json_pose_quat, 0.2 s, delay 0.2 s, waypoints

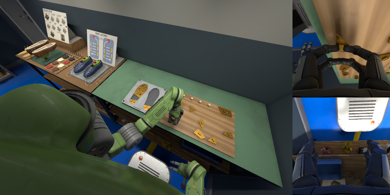R 189 -188 686, 0 0 -100, 0 100 0, 126, tips 18 -74 147, 18 74 147, -18 74 147, -18 -74 147. L 433 -28 877, -3 -27 -96, 99 -14 0, 7, tips 18 11 130, 18 -12 130, -18 -6 129, -18 5 129. Base. Head 27 54. Camera 96 32 1534, 52 27 -81, 46 -89 0
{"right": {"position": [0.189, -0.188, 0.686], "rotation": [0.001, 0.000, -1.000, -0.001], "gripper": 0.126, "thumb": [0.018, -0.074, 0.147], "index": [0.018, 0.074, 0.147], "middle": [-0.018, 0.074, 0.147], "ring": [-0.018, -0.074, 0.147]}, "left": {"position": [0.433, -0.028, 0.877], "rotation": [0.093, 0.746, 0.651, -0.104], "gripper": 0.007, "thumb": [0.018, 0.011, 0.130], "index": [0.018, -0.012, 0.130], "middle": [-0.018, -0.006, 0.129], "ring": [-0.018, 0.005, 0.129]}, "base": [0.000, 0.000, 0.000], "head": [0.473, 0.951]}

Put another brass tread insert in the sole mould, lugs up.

{"left": {"position": [0.445, 0.071, 0.881], "rotation": [0.071, 0.832, 0.538, -0.119], "gripper": 0.000, "thumb": [0.018, 0.001, 0.123], "index": [0.018, 0.004, 0.120], "middle": [-0.018, 0.008, 0.120], "ring": [-0.018, -0.009, 0.119]}, "head": [0.468, 0.951]}
